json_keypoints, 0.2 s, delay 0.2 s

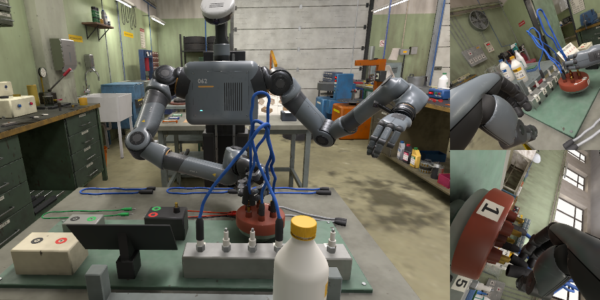R 558 110 143, 94 -28 -17, 31 93 18, 21, tips 11 28 123, 25 67 125, 6 65 125, -14 43 56. L 422 470 221, 17 -39 -90, -82 45 -35, 24, tips 17 -27 124, 25 -67 124, 6 -67 124, -13 -40 67. Base. Camera 1281 106 473, -96 -8 -28, -8 100 -1
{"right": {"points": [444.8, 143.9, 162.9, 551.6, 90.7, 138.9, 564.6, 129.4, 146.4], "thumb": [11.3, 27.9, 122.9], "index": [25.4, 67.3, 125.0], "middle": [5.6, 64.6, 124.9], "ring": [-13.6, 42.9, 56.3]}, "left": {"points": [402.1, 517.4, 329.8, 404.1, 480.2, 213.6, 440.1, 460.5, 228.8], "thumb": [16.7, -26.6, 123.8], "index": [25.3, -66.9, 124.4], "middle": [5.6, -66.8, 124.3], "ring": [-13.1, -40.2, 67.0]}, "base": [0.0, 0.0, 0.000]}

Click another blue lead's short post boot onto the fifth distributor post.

{"right": {"points": [446.5, 144.3, 163.0, 555.1, 98.5, 136.9, 563.5, 123.7, 141.1], "thumb": [20.8, 64.4, 107.8], "index": [23.3, 46.6, 117.8], "middle": [5.6, 46.4, 116.7], "ring": [-13.4, 42.6, 56.4]}, "left": {"points": [401.7, 517.2, 329.8, 403.8, 480.0, 213.6, 439.8, 460.3, 228.8], "thumb": [16.8, -26.7, 124.0], "index": [25.2, -67.3, 124.4], "middle": [5.6, -67.0, 124.3], "ring": [-13.1, -40.2, 67.2]}}
